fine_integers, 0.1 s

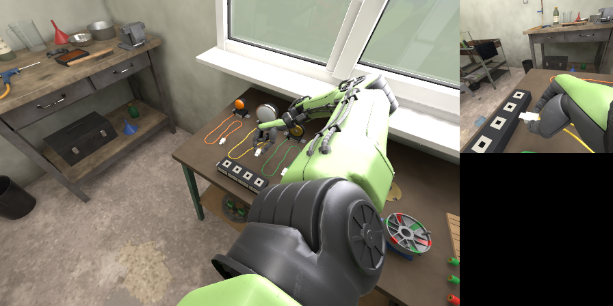R 293 -536 88, -6 64 -77, 100 9 0, 5, tips 16 32 124, 16 60 126, 7 45 63, -10 43 56. Base. Head -54 50. Camera 95 -63 660, 37 -52 -76, -81 -58 0
29320,-53586,8780,-17246,-18895,-6245,503,1562,3209,12403,1620,5961,12589,685,4463,6337,-1004,4253,5595,0,0,0,-9511,8704

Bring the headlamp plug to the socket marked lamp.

29240,-53501,11024,-17379,-18899,-6203,0,1650,3977,12186,1732,5110,12342,682,4472,6340,-1002,4245,5609,-22,0,1,-9509,8703
